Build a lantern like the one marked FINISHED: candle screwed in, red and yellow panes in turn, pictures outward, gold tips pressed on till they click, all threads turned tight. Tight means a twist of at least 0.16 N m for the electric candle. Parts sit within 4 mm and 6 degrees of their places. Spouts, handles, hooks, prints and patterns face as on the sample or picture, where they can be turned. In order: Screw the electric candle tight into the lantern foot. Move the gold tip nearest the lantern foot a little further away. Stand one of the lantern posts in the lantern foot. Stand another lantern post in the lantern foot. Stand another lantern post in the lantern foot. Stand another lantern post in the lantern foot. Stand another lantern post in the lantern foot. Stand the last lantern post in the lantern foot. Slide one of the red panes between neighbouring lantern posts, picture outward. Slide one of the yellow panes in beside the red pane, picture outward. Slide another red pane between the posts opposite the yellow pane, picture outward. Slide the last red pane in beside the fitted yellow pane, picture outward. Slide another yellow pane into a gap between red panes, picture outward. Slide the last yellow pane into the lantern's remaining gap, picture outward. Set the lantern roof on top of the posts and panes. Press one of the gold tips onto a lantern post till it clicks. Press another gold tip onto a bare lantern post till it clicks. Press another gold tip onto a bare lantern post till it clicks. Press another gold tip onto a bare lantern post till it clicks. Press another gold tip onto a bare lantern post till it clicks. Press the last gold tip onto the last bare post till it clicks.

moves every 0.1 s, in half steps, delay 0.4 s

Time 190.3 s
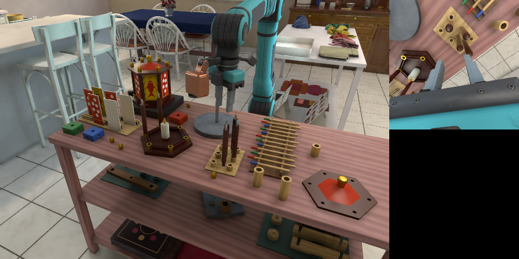C531 R525593440499600500557500418040

R500498502
hold
hold
hold
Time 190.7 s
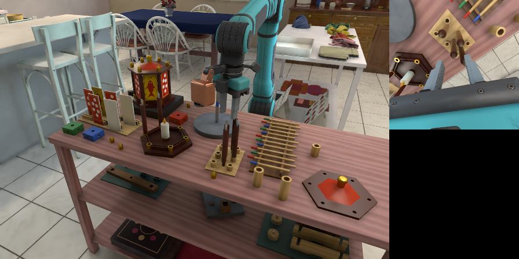C531 R528597438500600500559500419040

hold
R500498502
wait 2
R500514502
R501532502
R501552502
R501564502
R500570502
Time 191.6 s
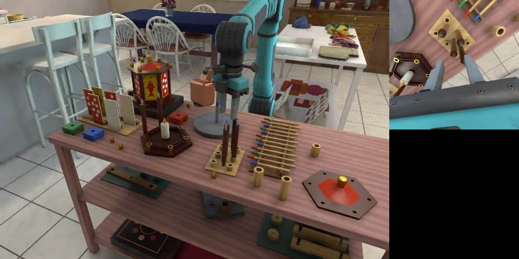C531 R527597438500600500559500419040

R500570502
R500558502
R501544502
R501524502
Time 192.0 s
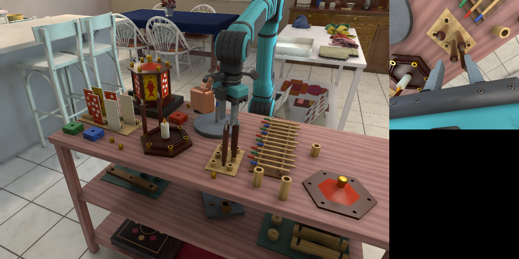C531 R527604438500600500559500419040

hold
R501502502
hold
R500498500500500500460
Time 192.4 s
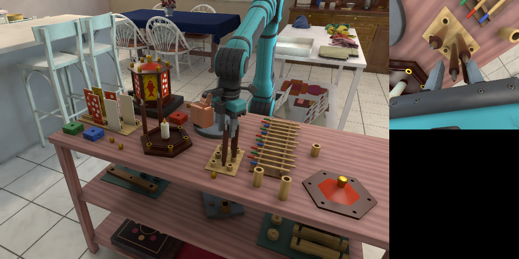C531 R527615438500600500559500419040

hold
hold
hold
hold
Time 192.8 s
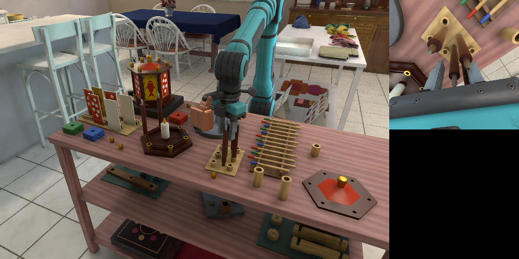C531 R527616438500600500559500419040

hold
R501486502
R501466502
R501436502
R501406502
R501382502
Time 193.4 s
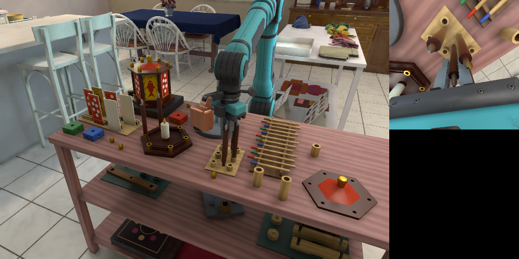C531 R527616438500600500559500419016

R501366502
R501360502
R500360502
R491374504
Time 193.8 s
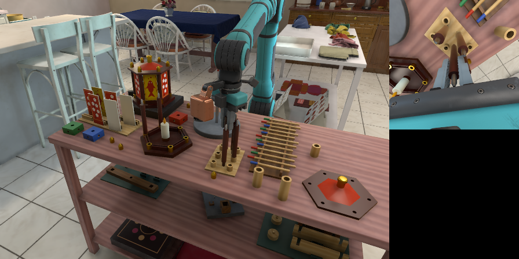C531 R527606438500600500559500419016

R475398508
R447434514
R417472521
R394508528
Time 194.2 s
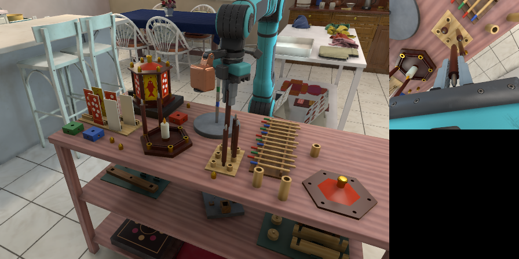C531 R527584438500600500559500419016

R381532533
R377548534
R375554533500498502500
R377556534
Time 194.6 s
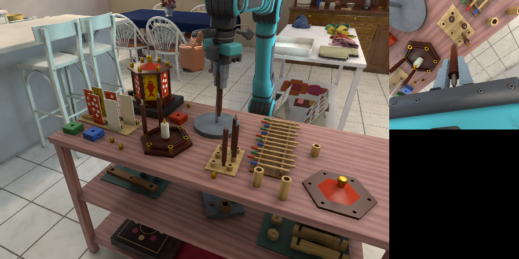C531 R518573440500600500559500419016

R377556534
R377556532
R377556532
R379558530
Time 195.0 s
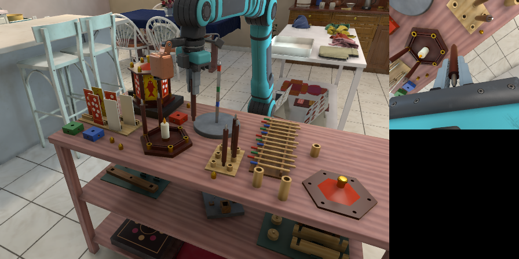C531 R500580444501600500559499420016

R383562531
R401566527
R427568519
R460556513
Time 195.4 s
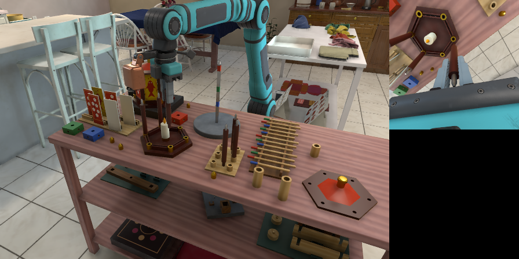C531 R477591450500600500560499420016

R482534506
hold
hold
hold
